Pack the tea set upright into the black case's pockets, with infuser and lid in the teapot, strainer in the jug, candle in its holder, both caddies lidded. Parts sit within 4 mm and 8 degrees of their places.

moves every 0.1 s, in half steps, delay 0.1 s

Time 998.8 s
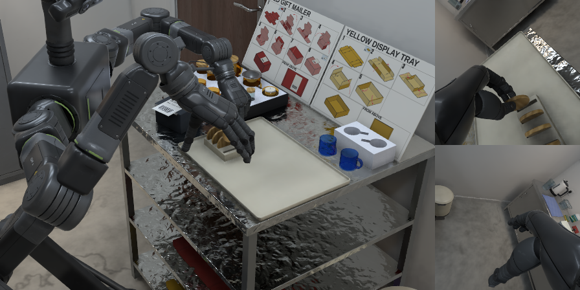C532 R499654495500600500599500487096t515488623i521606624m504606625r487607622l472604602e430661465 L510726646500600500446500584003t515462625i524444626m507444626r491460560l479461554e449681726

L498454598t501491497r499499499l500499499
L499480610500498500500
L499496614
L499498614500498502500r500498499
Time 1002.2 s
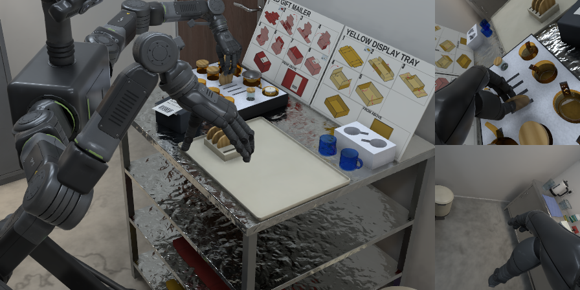C532 R499654495500600499599500487096t515488623i521606624m504606625r487607622l472604602e430661465 L508736749501600498443502582003t515462625i524444626m507444626r490458557l479459553e433678732

L500522498
L500522498
L500512496
L500502498
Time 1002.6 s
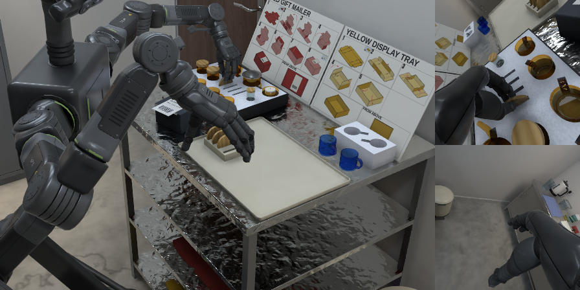C532 R499654495500600499599500487096t515488623i521606624m504606625r487607622l472604602e430661465 L508740749501600498443503582003t515462625i524444626m507444626r490458557l479459553e434679732

hold
hold
L500498498t501493498i499504498m499504498
L500500498t500498500i500501500m500501500
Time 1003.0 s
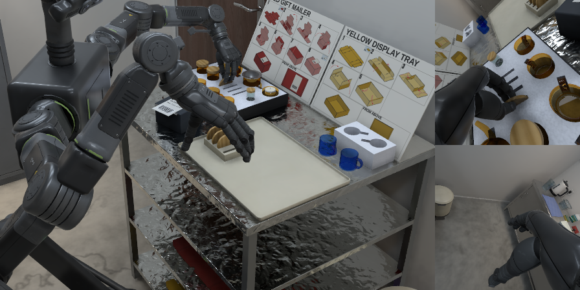C532 R499654495500600499599500487096t515488623i521606624m504606625r487607622l472604602e430661465 L508741749501600498443502582003t515462625i524444626m507444626r490458557l479459553e434679732

Lt500501500i500499500m500499500
Lt500501500i500498500m500498500
Lt500502500i500498500m500498500
Lt500502500i500497500m500497500
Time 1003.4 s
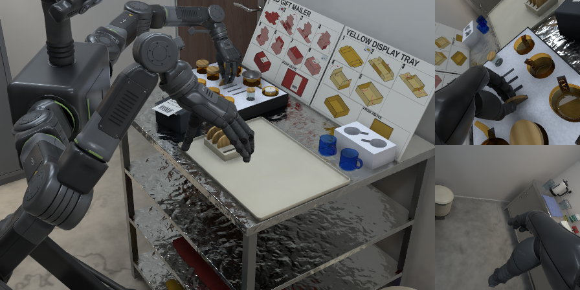C532 R499654495500600499599500487096t515488623i521606624m504606625r487607622l472604602e430661465 L508741749501600498443502582006t515463625i524442626m506442626r490458557l479459553e434679731

L500492498t500505500i500496500m500496500r500501501l500500501
L500484496t500503500i500498500m500498500r500500503l500501504
L498468492t500502499r500500504l500501503
L499456480r500501503l500500503
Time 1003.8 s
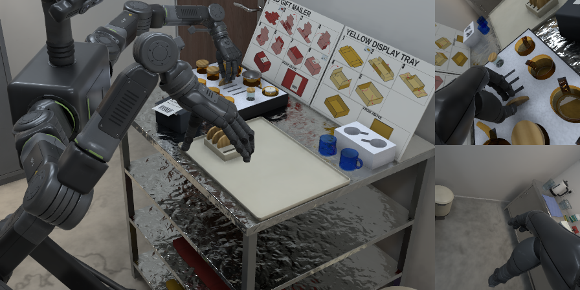C532 R499654495500600499599500487096t515488623i521606624m504606625r487607622l472604602e430661465 L508739749501600498443502582013t515467625i524439626m507439626r490458559l478460555e434679732

L498450446m500500499r500500502l500500502
L496456412r500500502
L495468392r500500502l500500502
L497480386500502500500r500500502
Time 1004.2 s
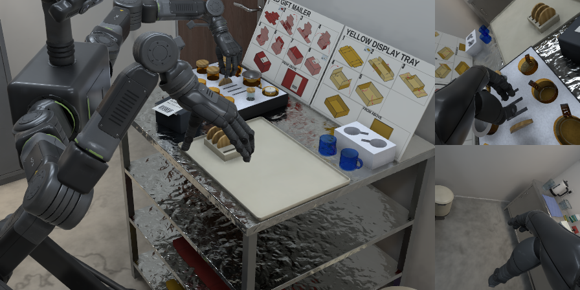C532 R499654495500600499599500487096t515488623i521606624m504606625r487607622l472604602e430661465 L508730736501600498443502582013t515467624i524439626m506439625r490458563l478460557e426675733

L497490384r500500502e476498505
L497496384r500500502l501501501
L499496384500502500500r500501501
L495498384r500501501
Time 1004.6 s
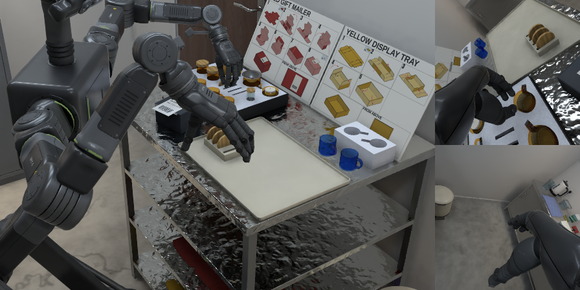C532 R499654495500600500599500487096t515488623i521606624m504606625r487607622l472604602e430661465 L507729708501600499444501583013t515467624i524439626m506439625r490459565l479461559e420673733

L497498384
L497498384500500500500
L497498384
L497498384500502500500
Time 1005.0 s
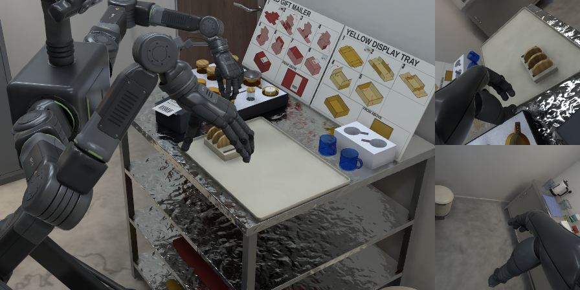C532 R499654495500600500599500487096t515488623i521606624m504606625r487607622l472604602e430661465 L507729687500600500445500583013t515467624i524439626m506439625r490460566l479461559e423673733

L497500382
L497502384500502500500
L497512386
L496524398
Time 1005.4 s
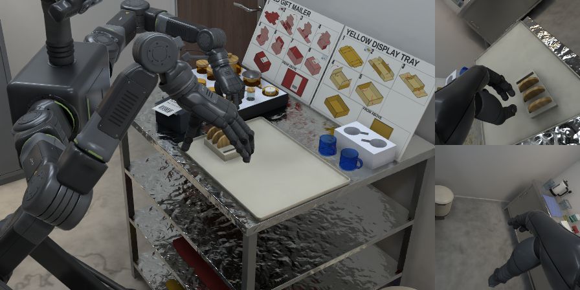C532 R499654495500600500599500487096t515488623i521606624m504606625r487607622l472604602e430661465 L507730660500600500446500584013t515467624i524439626m506439625r490460566l479461559e437679731

L497538432
L499542470500500500500
L498530494
hold
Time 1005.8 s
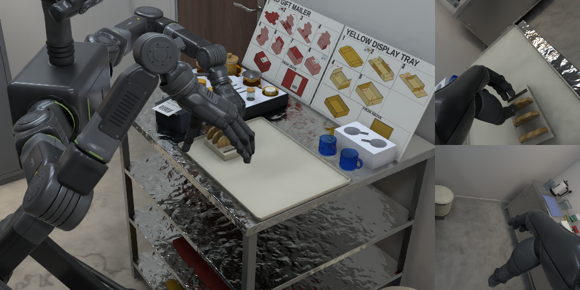C532 R499654495500600500599500487096t515488623i521606624m504606625r487607622l472604602e430661465 L507737650500600500446500584013t515467624i524439626m507439625r490460566l479461559e443683729

hold
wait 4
L500500502
hold
hold
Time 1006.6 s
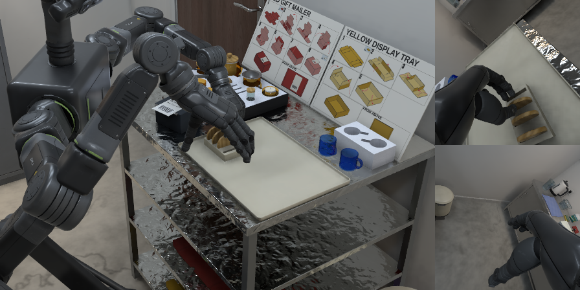C532 R499654495500600500599500487096t515488623i521606624m504606625r487607622l472604602e430661465 L507738650500600500446500584013t515467624i524439626m507439625r490460566l479461559e443682729

hold
L498512500t500495500i500507499m500504500
L498524500
L498520500500498500500m500504500
L500508500i500503500m500505500
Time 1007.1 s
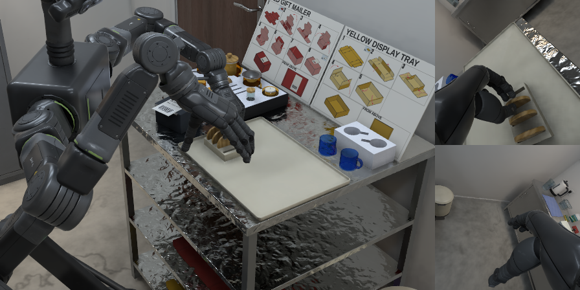C532 R499654495500600500599500487096t515488623i521606624m504606625r487607622l472604602e430661465 L506741650500600500446500584006t515464625i524444625m507442625r490460566l479461559e443683729

Lt500501500i499500500
Lm500505500
Lt501494498i499502499m500500499
L500494500t501489497i499504499m499501499r500500497l500500498
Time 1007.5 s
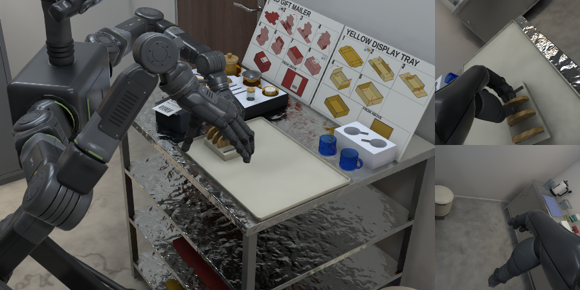C532 R499654495500600500599500487096t515488623i521606624m504606625r487607622l472604602e430661465 L506741650500600500445500584005t515466625i523445625m507446626r490460566l479461559e443683729

L500476502
L500452502t500492498m499503499l501500497
L500422508m500503498r500500497
L501402520l501499498
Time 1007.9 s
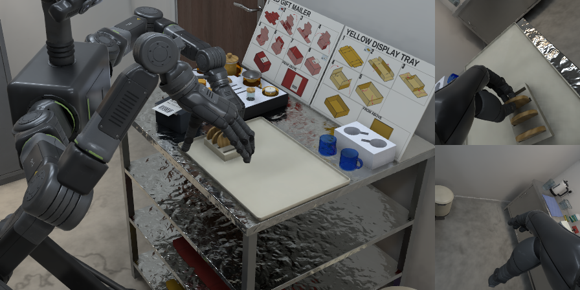C532 R499654495500600500599500487096t515488623i521606624m504606625r487607622l472604602e430661465 L506737651500600500445500584003t515463624i523445626m506444626r490460563l479461557e443682729

L504406546r500500497l500500498
L505422574
L506454596t501494498r500499497l500500498
L507480608
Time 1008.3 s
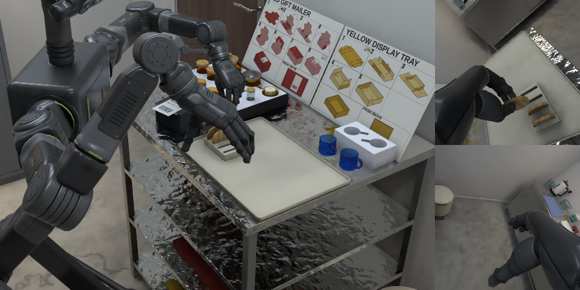C532 R499654495500600500599500487096t515488623i521606624m504606625r487607622l472604602e430661465 L507717662500600500445500584003t515463624i523445626m506444625r490460560l479461554e434676732

L509494612500498502500
L509498612i500505498r499499499l500499499
L511498615500498500500
L509500612e476498505
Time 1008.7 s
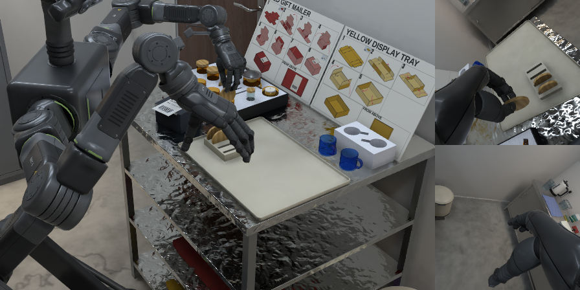C532 R499654495500600500599500487096t515488623i521606624m504606625r487607622l472604602e430661465 L508716683500600500444500583003t515463624i523445626m506444625r490459558l479460553e426674733

L509500614e486504503
L509500612502498500500
L509502612
L509506608
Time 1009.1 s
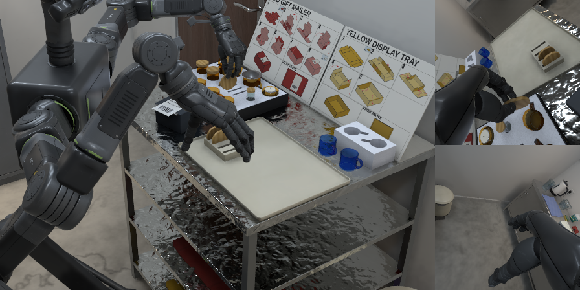C532 R499654495500600500599500487096t515488623i521606624m504606625r487607622l472604602e430661465 L510716708500600499444501583003t515463624i524446625m506444625r490458558l478459552e423674733

L510510604
L510520602
L508536594502498500500
L507548578
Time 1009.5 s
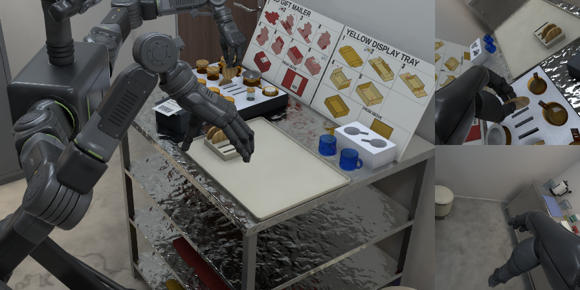C532 R499654495500600500599500487096t515488623i521606624m504606625r487607622l472604602e430661465 L511719733500600499443501582003t515463624i524446625m506444625r490458558l478459552e429675733

L504554552
L501548526
L500528508
L500508500
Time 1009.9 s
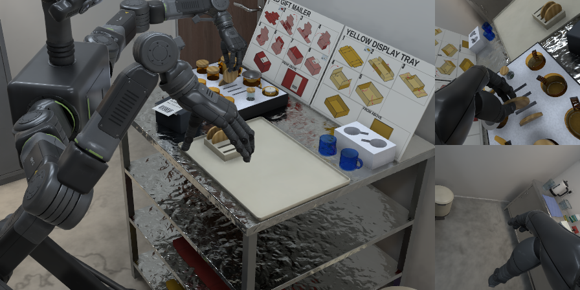C532 R499654495500600499599500487096t515488623i521606624m504606625r487607622l472604602e430661465 L512730744500600500443500582003t515463624i524446625m506444625r490458558l478459552e433677732

hold
hold
hold
hold
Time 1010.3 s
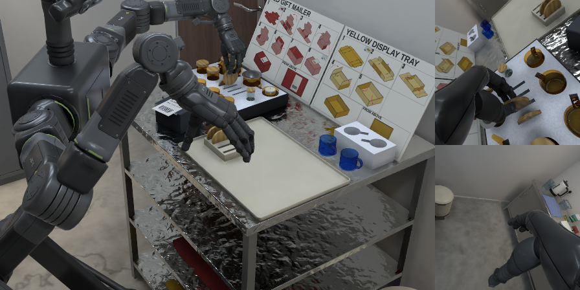C532 R499654495500600499599500487096t515488623i521606624m504606625r487607622l472604602e430661465 L512731744500600500443500582003t515463624i524446625m506444625r490458558l478459552e433677732

L500496496
Lt502493498i498504499
hold
hold
L500500496500494502500
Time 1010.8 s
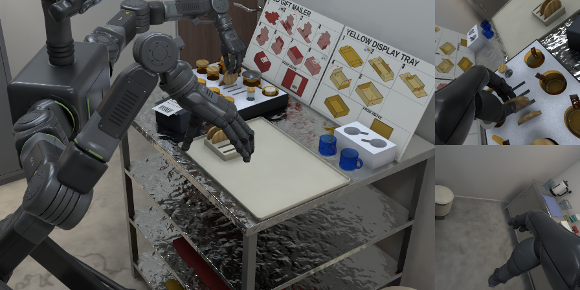C532 R499654495500600499599500487096t515488623i521606624m504606625r487607622l472604602e430661465 L512730743500600500443500582003t515463624i523446626m506444625r490458558l478459552e433677732

L500506494500490502500
L500516496500492500500
L500524498500496500500
L500528498
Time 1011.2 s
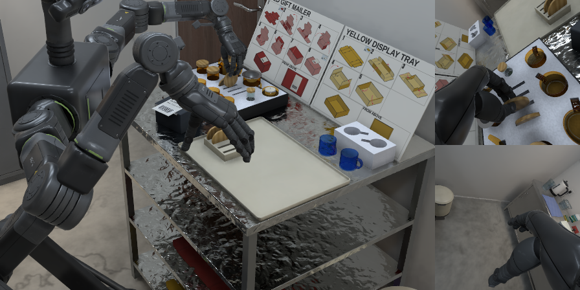C532 R499654495500600500599500487096t515488623i521606624m504606625r487607622l472604602e430661465 L512734743499600500438499579003t515463624i523446626m506444625r490458558l478459552e432677732

L500528498
L500526498
L500522498
L498514498
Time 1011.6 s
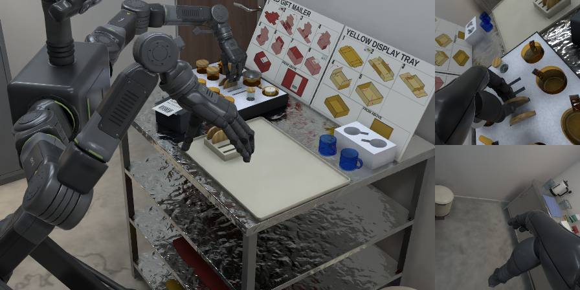C532 R499654495500600499599500487096t515488623i521606624m504606625r487607622l472604602e430661465 L512740743499600500438499579003t515463624i523446626m506444625r490458558l478459552e433678732

hold
L500498498
hold
Lt501495498i500504498m500502499
L500498498t500498500i500501500m500501500
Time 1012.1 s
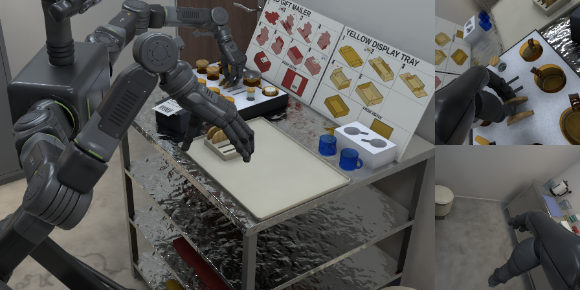C532 R499654495500600499599500487096t515488623i521606624m504606625r487607622l472604602e430661465 L512741743499600500438499579003t515463624i523446626m506444625r490458558l478459552e433678732

Lt500501500i500499500m500499500
Lt500501500i499498500m500498500
L500498498t500502500i499498500m500498500
Lt500502500i500497500m500497500
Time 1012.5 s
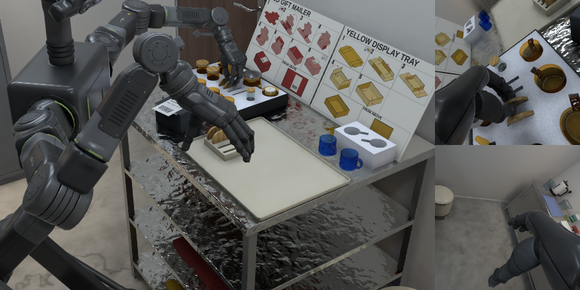C532 R499654495500600499599500487096t515488623i521606624m504606625r487607622l472604602e430661465 L512741743499600500438499579007t515465624i523444626m506443625r490458558l478459552e433678732

Lt500503500
L500494498t500501500i501496500r500500502l500500502
L500486498m500499500r500500504
L498470490r500501503l500501505
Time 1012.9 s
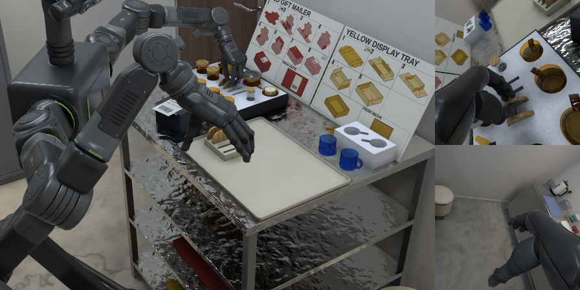C532 R499654495500600499599500487096t515488623i521606624m504606625r487607622l472604602e430661465 L512740743499600500438499579012t515467624i523440626m506440625r490458559l478459554e433678732

L497458478r500500502
L492458444500502500500r500500502l501501504
L488464409500504500500r500500502
L485476391r500500502
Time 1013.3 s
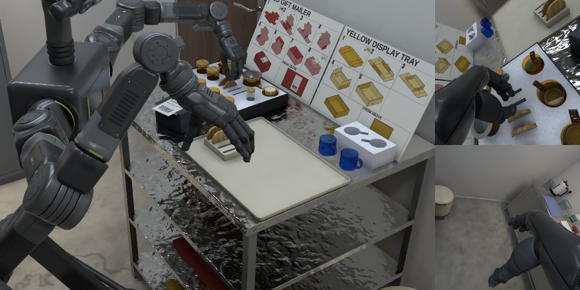C532 R499654495500600499599500487096t515488623i521606624m504606625r487607622l472604602e430661465 L511732732499600500439499580012t515467625i524439626m506440625r490459563l479461558e426675733

L485486387500504500500r500500502l500500501
L485492385r500500502
L487496387498504500500e486502503
L487498387r500501501
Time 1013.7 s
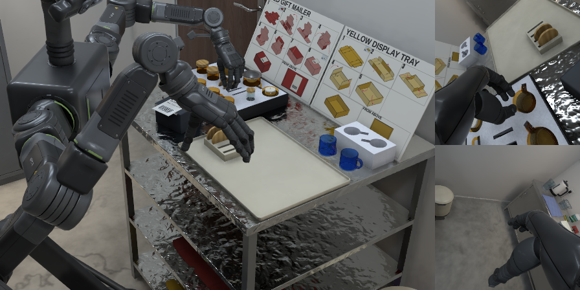C532 R499654495500600500599500487096t515488623i521606624m504606625r487607622l472604602e430661465 L508730708499600501441499581012t515467625i524439626m506440625r490459565l478461559e421673733

L487498385498504498500r500501501
L485498385500504500500
L487498385500504500500
L487498385498504500500
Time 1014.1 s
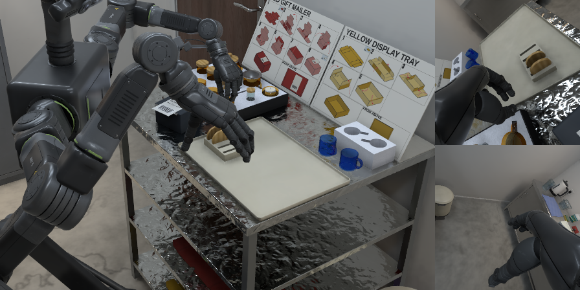C532 R499654495500600499599500487096t515488623i521606624m504606625r487607622l472604602e430661465 L506730687500600501443499582012t515467625i524439626m506440625r490460566l478461559e422673733

L487500389498504500500
L487504389500504500500
L488512397
L491528432498502500500
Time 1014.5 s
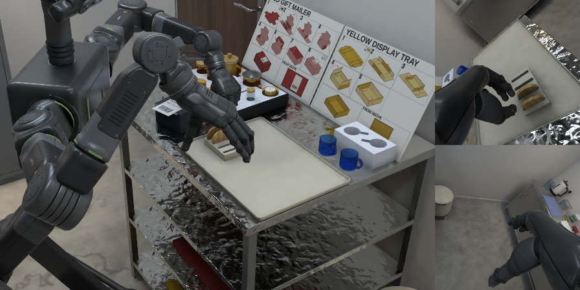C532 R499654495500600500599500487096t515488623i521606624m504606625r487607622l472604602e430661465 L503731663500600501446499584012t515467625i524439626m506440625r490460566l478461559e431676732

L495540470
L498528494
hold
L498500502
